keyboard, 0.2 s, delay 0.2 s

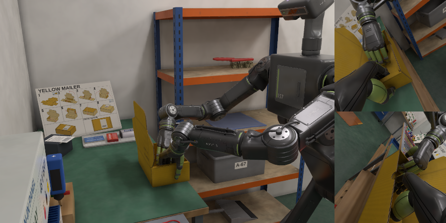R -20 537 1133, -24 97 -7, 18 -3 -98, 48, tips 14 15 124, 21 77 125, 4 77 125, -12 78 122, -28 80 109. L 17 523 1006, 1 100 -2, 41 -2 -91, 4, tips 15 -38 122, 21 -56 123, 4 -59 124, -12 -62 120, -27 -63 109. Base. Camera 556, -1 27 96, 100 3 0

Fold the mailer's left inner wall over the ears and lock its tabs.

R> x3 L> x4 thumb 0 -2 -2 index 0 1 -1 middle 0 1 -1 ring 0 0 -1
